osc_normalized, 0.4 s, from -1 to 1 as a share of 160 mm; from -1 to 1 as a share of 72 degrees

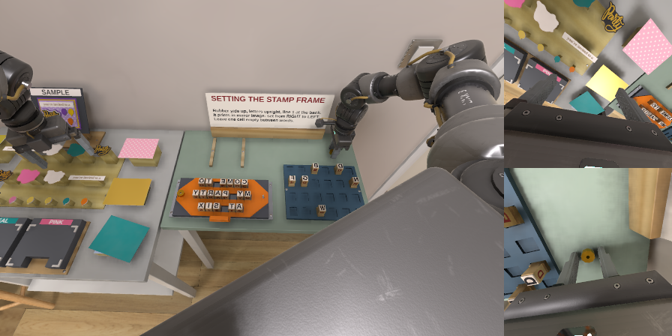R 460 -583 9, 0 0 -100, 87 -50 0, 36. L 701 236 205, 1 0 -100, -10 -100 0, 110. Base. Head -28 55. Camera 113 -34 716, 50 -27 -82, -47 -88 0

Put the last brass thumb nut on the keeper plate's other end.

[0.000, 0.000, -0.001, 0.000, 0.000, 0.000, 1.00, 0.000, 0.000, 0.000, 0.000, 0.000, 0.000, -1.00, 0.000, 0.000, 0.000, 0.000, 0.000]
